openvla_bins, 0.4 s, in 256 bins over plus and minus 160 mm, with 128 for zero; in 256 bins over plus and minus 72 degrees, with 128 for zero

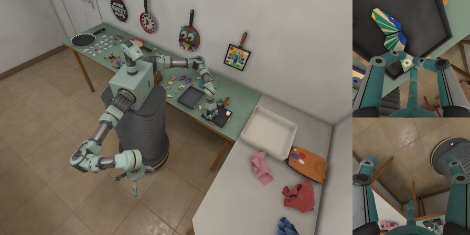R -198 316 906, -5 59 80, 2 -80 60, 142, tips 0 -82 147, 71 41 147, -71 41 147. L 278 -13 1382, 17 72 68, 76 35 -55, 25, tips 0 12 142, 24 -7 147, -24 -6 147. Base. Camera 1128, 5 -60 -80

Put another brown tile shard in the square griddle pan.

128 128 128 128 128 128 255 128 128 128 128 128 128 128 128 128 126 127 129 128 127 129 17 128 128 128 128 128 128 128 128 128 128 128 128
